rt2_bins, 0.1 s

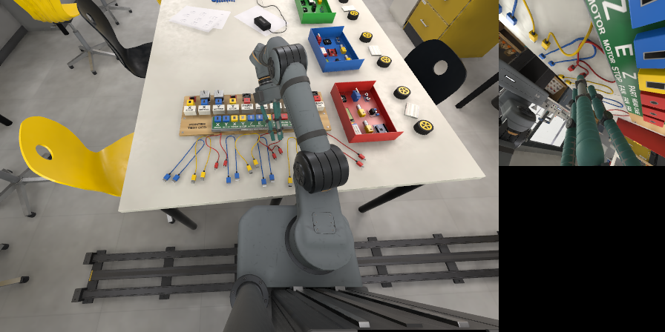R 467 54 50, -73 -23 -65, 61 21 -76, 25. Base. Head 0 63. Camera 3 169 700, 45 0 -89, 0 -100 0

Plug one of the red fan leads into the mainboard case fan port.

0 122 126 127 128 128 128 205 128 128 128 128 128
